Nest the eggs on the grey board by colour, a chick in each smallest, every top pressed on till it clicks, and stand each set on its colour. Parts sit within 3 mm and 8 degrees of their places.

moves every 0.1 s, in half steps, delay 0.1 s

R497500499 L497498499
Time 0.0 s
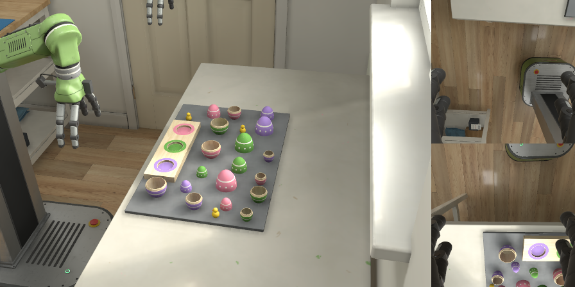C535 R408680539500600500519500598126t518426647i518574647m482574647r482426647e338638565 L446669702500600500481500402126t518574647i518426647m482426647r482574647e377623673

hold
Re504512498 Le500498500
hold
hold
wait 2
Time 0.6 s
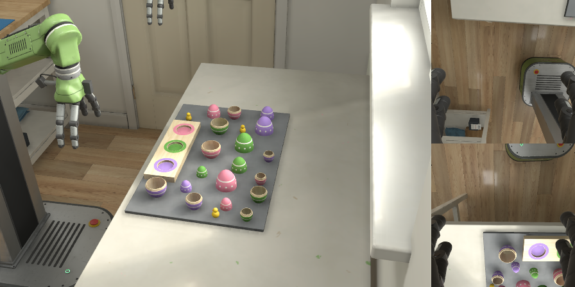C535 R408680539500600500519500598126t518426647i518574647m482574647r482426647e339639565 L446669702500600500481500402126t518574647i518426647m482426647r482574647e376623673

R498498501 B501500500
B507499499
B517497498
B529496497
B539495497
B546494496
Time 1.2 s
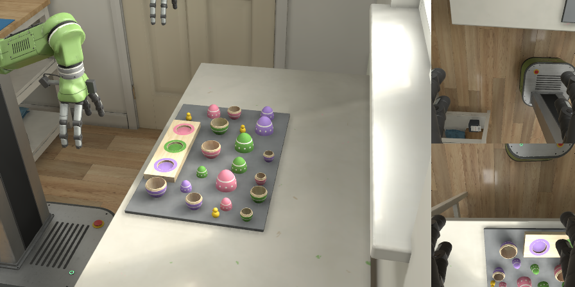C535 R414679536501600500520500598126t518426647i518574647m482574647r482426647e349639561 L453668699501600500480500402126t518574647i518426647m482426647r482574647e388623669

B551492495
B554492495
B554492495
B551493495
B546493496
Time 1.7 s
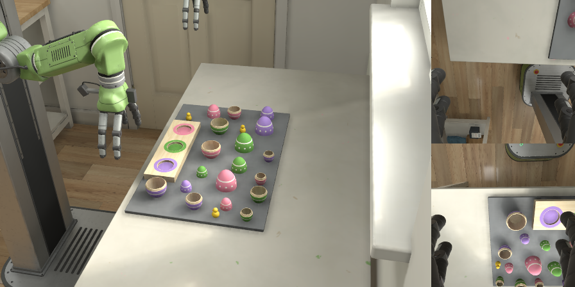C535 R441680524500600500521500598126t518426647i518574647m482574647r482426647e374639551 L483669686500600500478500402126t518574647i518426647m482426647r482574647e415623658

B540494496
B532496497
B522497498
B511499499
hold
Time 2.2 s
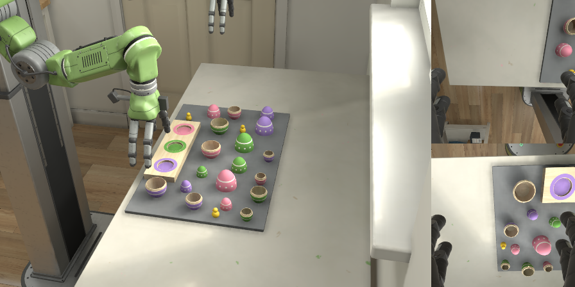C535 R457680517499600500522500597126t518426647i518574647m482574647r482426647e388639546 L500669679499600500477500403126t518574647i518426647m482426647r482574647e429623652

hold
hold
hold
hold
hold
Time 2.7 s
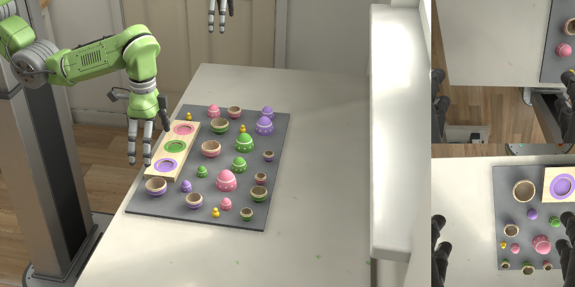C535 R456680518500600500522500597126t518426647i518574647m482574647r482426647e388639546 L499668679500600500477500403126t518574647i518426647m482426647r482574647e430623652

hold
hold
R494498501
hold
R498504501 L497504499
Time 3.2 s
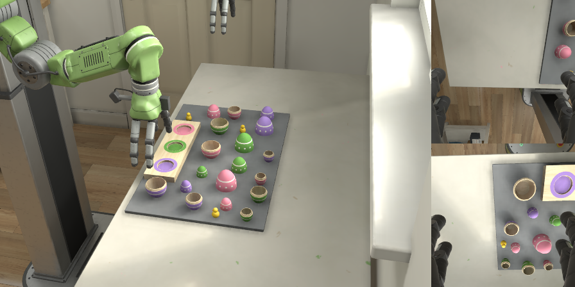C535 R456680517500600500522500597126t518426647i518574647m482574647r482426647e388639546 L500668679500600500477500403126t518574647i518426647m482426647r482574647e430623652

R500516500e502518499 L499516498e503518501
R500532500e502534499 L500532500e503534501
R499546498e500544500 L500546500e500544500
R497554499e498548501 L500552500e500548500
R496552500e498548501 L496550500e499548498
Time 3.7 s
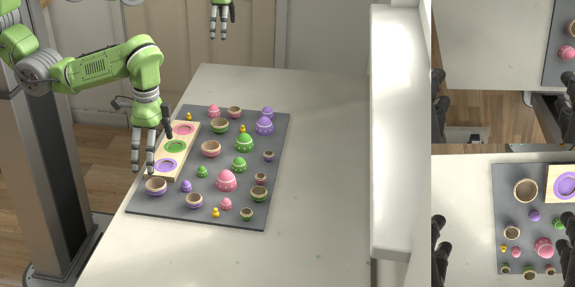C535 R456690517500600500523500597126t518426647i518574647m482574647r482426647e388648546 L500678679500600500477500403126t518574647i518426647m482426647r482574647e430632652

R497542499e500544500 L496542500e500544500
R497540499e502542499 L497540499e500542500
R498542501e502544499 L497542499e500542500
R500542500e502544499 L497542499e500544500
R499540498e502542499 L500540500e503544501
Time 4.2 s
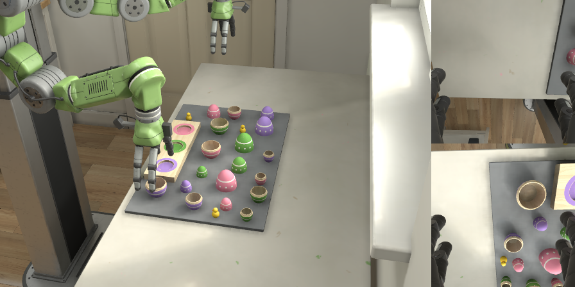C535 R456701518500600500522500597126t518426647i518574647m482574647r482426647e388660546 L500690679500600500477500403126t518574647i518426647m482426647r482574647e429644652

R497536499e500540500 L500536500e503540501
R498526501e502534499 L497526499e503532501
R498512501e502518499 Le503520501
hold
hold
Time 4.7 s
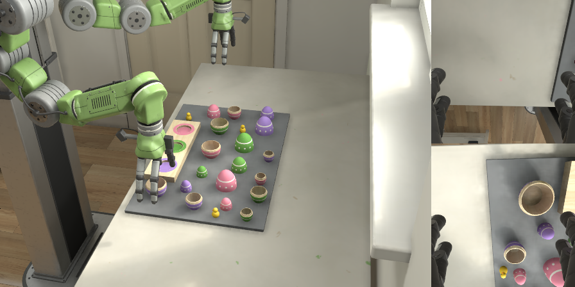C535 R456707518500600500522500597126t518426647i518574647m482574647r482426647e388666546 L500696679500600500477500403126t518574647i518426647m482426647r482574647e430651652

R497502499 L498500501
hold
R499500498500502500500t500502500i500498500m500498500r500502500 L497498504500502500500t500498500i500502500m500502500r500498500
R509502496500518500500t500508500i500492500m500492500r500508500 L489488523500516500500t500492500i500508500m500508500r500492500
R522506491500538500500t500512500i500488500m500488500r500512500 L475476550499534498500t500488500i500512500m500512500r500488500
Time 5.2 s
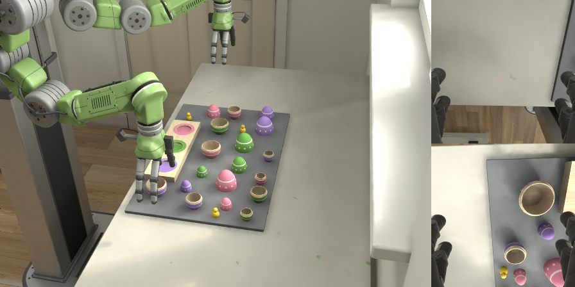C535 R457708517500600500528500596126t518429647i518571647m482571647r482429647e389666546 L499695681500600500473500404126t518571647i518429647m482429647r482571647e430651653

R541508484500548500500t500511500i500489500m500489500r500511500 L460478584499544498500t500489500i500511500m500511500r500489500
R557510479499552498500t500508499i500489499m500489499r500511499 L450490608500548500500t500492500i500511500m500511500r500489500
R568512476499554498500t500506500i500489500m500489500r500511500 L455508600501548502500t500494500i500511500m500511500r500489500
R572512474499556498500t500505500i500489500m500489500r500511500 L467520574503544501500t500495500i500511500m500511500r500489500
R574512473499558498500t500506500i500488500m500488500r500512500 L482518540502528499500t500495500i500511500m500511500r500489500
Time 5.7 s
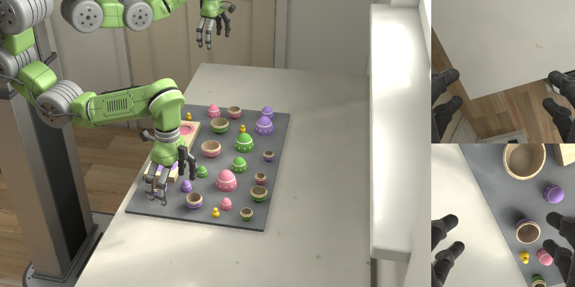C535 R472711511499600500569500572093t518443647i518553647m482553647r482447647e403664540 L489694704500600499436500423094t518557647i518447647m482447647r482553647e430653660

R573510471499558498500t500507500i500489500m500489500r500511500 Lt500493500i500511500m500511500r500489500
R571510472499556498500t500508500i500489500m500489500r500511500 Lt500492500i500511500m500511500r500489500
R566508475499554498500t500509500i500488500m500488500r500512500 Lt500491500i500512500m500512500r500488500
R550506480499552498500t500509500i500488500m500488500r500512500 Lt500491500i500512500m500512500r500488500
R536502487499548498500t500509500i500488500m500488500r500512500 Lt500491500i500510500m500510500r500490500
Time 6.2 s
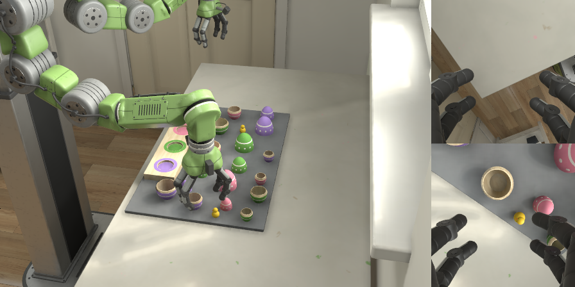C535 R490713505499600500596501529064t518456647i518535647m482535647r482465647e420659533 L489695706500600500433500426065t518545647i518464647m482464647r482536647e429654661

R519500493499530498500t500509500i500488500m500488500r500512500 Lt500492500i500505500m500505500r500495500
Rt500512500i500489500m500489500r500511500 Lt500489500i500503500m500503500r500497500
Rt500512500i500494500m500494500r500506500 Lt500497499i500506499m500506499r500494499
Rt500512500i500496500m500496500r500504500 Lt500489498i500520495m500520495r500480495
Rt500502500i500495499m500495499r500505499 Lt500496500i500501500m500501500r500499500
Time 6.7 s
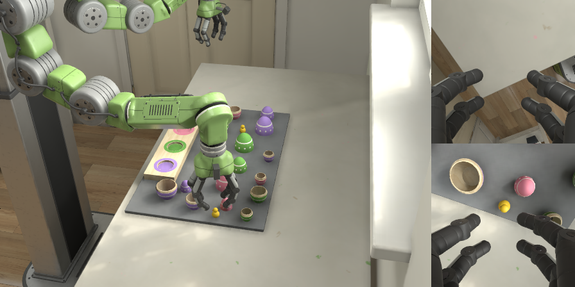C535 R493713504499600500599501516036t518471647i518523647m482523647r482477647e422658533 L488695706500600500433500426047t518534647i518472646m482472646r482528646e429654661

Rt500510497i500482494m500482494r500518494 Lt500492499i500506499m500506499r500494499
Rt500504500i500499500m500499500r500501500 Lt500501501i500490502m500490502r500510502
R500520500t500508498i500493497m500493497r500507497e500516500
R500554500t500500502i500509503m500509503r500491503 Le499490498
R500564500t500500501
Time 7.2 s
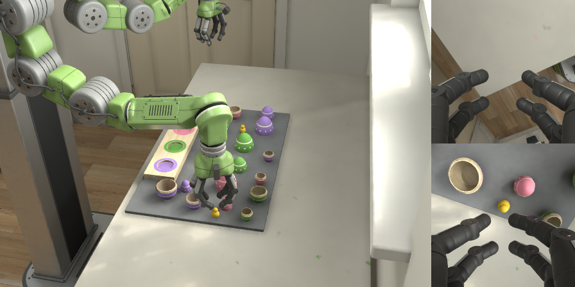C535 R493719504499600500599501516018t518481645i518514644m482514644r482486644e422661533 L488696706500600500433500426042t518530647i518472646m482472646r482528646e429654661

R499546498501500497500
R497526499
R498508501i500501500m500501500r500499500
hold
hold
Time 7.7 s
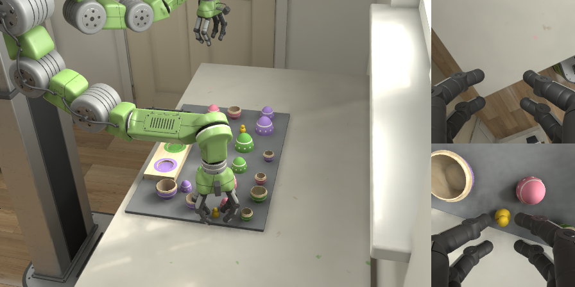C535 R493726504500600500599500516026t518479647i518521647m482521647r482479647e422663533 L489695706500600500433500426043t518530647i518471646m482471646r482529646e429653661

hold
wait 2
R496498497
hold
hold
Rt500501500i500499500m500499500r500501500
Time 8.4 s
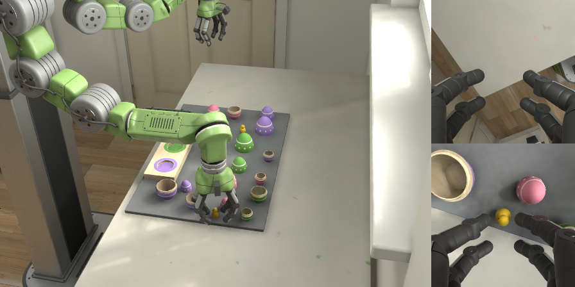C535 R493725504500600500599499516025t518480647i518521647m482521647r482479647e421663533 L489695706500600500433500426043t518530647i518471646m482471646r482529646e429653661

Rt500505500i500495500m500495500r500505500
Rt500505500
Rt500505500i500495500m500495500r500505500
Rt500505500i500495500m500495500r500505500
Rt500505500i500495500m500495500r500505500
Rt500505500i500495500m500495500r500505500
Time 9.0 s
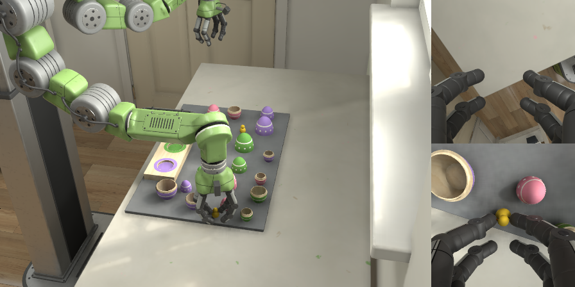C535 R493725504500600500599499516011t518487647i518514647m482514647r482486647e421663533 L489695706500600500433500426043t518530647i518471646m482471646r482529646e429653661

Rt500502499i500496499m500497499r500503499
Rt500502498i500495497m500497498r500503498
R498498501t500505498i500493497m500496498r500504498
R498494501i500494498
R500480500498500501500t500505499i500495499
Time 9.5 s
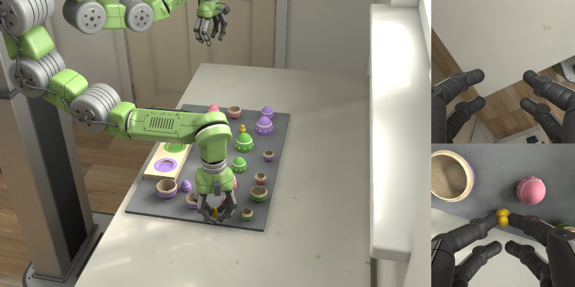C535 R493725504500600500599500516009t518488647i518513647m482508645r482492645e421662533 L489695706500600500433500426043t518530647i518471646m482471646r482529646e429653661

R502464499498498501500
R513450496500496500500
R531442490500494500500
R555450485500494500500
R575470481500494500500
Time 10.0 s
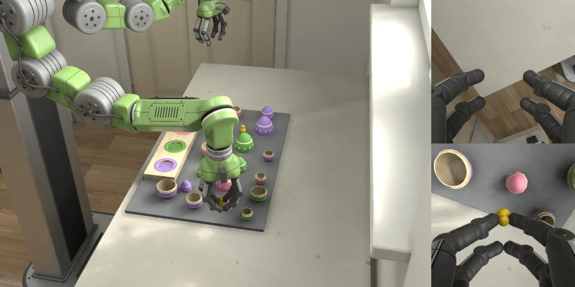C535 R500713502500600500598500520009t518489647i518513647m482508645r482492645e428656530 L488695706501600500433500426043t518530647i518471646m482471646r482529646e429653661

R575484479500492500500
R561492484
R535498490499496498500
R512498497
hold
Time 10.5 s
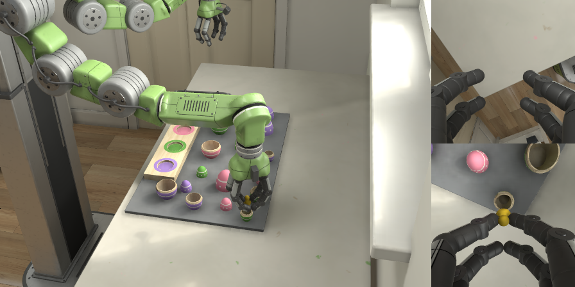C535 R514712498500600500597501524009t518489647i518513647m482508645r482492645e441648526 L489695706500600500433500426043t518530647i518471646m482471646r482529646e429653661

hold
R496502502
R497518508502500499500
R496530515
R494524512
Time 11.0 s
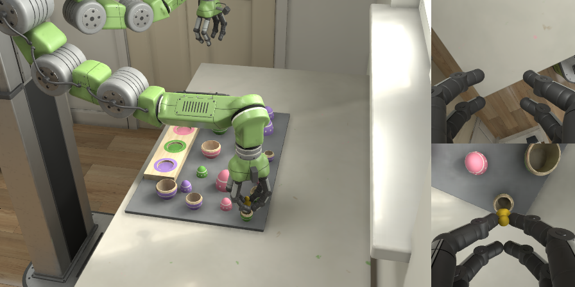C535 R513715500500600500597500524009t518489647i518513647m482508645r482492645e441650527 L489695706500600500433500426043t518530647i518471646m482471646r482529646e429653661

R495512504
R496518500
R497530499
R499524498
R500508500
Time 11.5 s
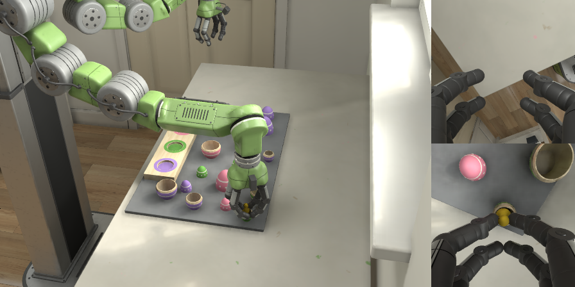C535 R513721501500600500597500524009t518489647i518513647m482508645r482492645e441652527 L489695706500600500433500426043t518530647i518471646m482471646r482529646e429653661

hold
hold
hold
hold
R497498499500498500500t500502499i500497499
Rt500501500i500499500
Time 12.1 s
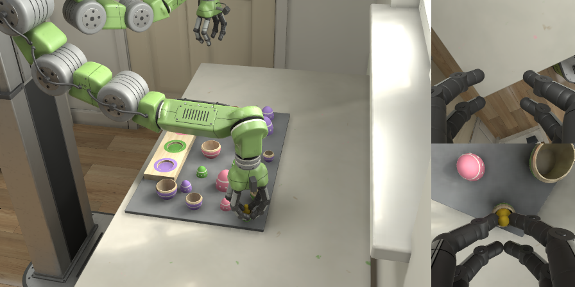C535 R513721501500600500597500525009t518489647i518513647m482508645r482492645e440652527 L489695706500600500433500426043t518530647i518471646m482471646r482529646e429653661

R498498501500496500500t500499500i500501500m500501500r500499500
Rt500498500i500502500m500502500r500498500
R497498499500496500500t500497500i500503500m500503500r500497500
R497498499t500497500i500503500m500504500r500496500
R499496498500498500500t500492500i500508500m500510501r500490501
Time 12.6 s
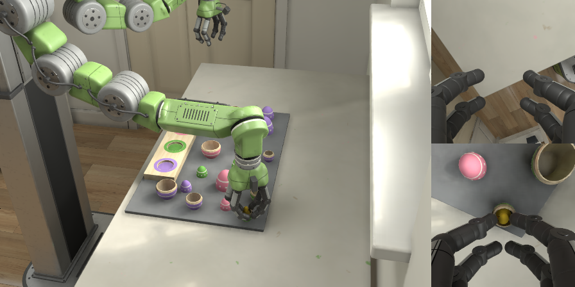C535 R513721501500600500596500528016t518485647i518517647m482511645r482489645e440652527 L489695706500600500433500426043t518530647i518471646m482471646r482529646e429653661

R497492504500496500500t500488499i500512499m500516501r500484501
R490474516500490500500t500488499m500515501r500485501
R477460535500484500500t500492500m500511501r500489501e476514520
R457460567500478500500
R438470597500474500500
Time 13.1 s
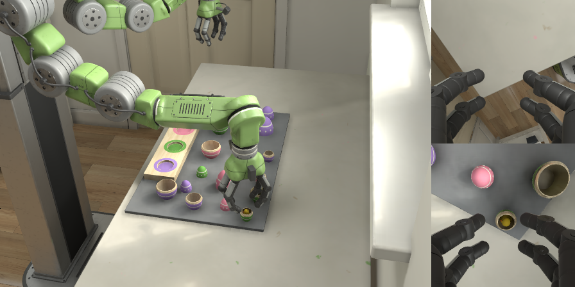C535 R507714511501600500591500541041t518471647i518528646m482528646r482472646e435655532 L489695706500600500433500426043t518530647i518471646m482471646r482529646e429653661

R431480611500472500500
R430490616501472502500
R430498616502472504500
R432504613501472502500
R443510594501472502500
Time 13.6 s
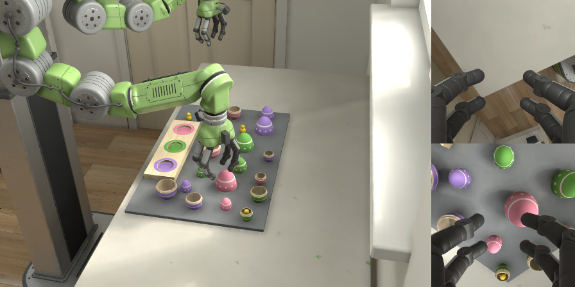C535 R490712542501600499578500562041t518471647i518528646m482528646r482472646e415661545 L489695706500600500433500426043t518530647i518471646m482471646r482529646e429653661

R458514569503474501500
R475510536
R490504511
R498500501501498502500
hold
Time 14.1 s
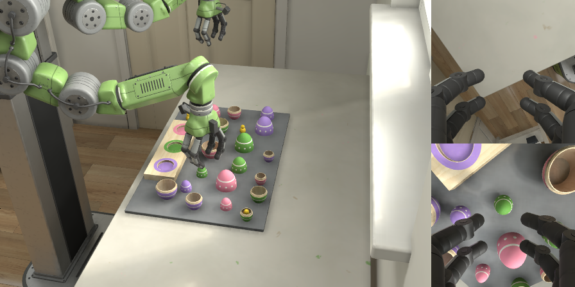C535 R486714548501600500572500570041t518471647i518528646m482528646r482472646e409663548 L489695706500600500433500426043t518530647i518471646m482471646r482529646e429653661

R497506499
R497538499
R498572501
R499568498
R499542498
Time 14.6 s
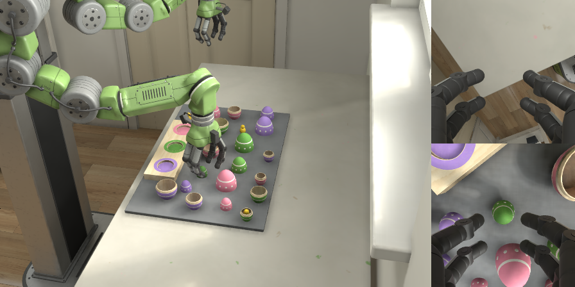C535 R486725549500600500572500570041t518471647i518528646m482528646r482472646e409667548 L488695706500600500433500426043t518530647i518471646m482471646r482529646e429653661

R497518499
hold
hold
hold
Rt500503500i500498500m500498500r500502500
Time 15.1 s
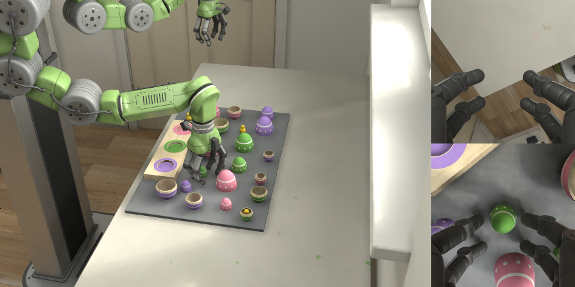C535 R486727549500600500572500570041t518471647i518528646m482528646r482472646e408667548 L488695706500600500433500426043t518530647i518471646m482471646r482529646e429653661

Rt500509500i500492500m500492500r500508500
Rt500513500i500488500m500488500r500512500
Rt500513500i500488500m500488500r500512500
Rt500501499i500497500m500495500r500505500
Ri500501499m500495500r500505500
Rt500507498i500493498m500497499r500503499
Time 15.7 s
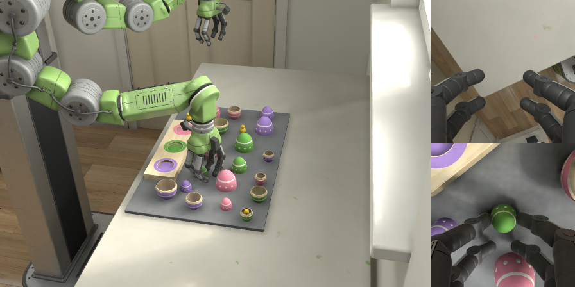C535 R486727549500600500572500570026t518480648i518522648m482516647r482484647e408667548 L488695706500600500433500426043t518530647i518471646m482471646r482529646e429653661

Rt500510498i500490497m500494498r500506498
hold
R499496498
R499490498t500507498m500499499r500501499
R499474498500498500500
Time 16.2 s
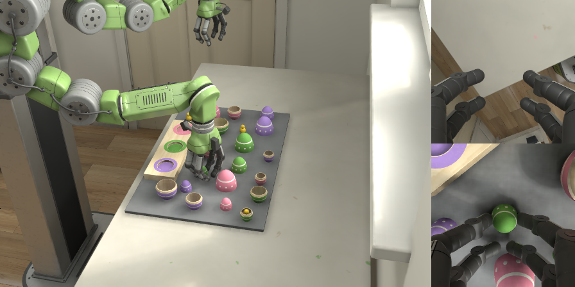C535 R486727549500600500572500570025t518482647i518522647m482510645r482490645e409667548 L489695706500600500433500426043t518530647i518471646m482471646r482529646e429653661

R501458493500494500500e508492498
R510444480502492499500e520486495
R523438465503490501500e533478491
R537446444501490502500
R548462425500490500500
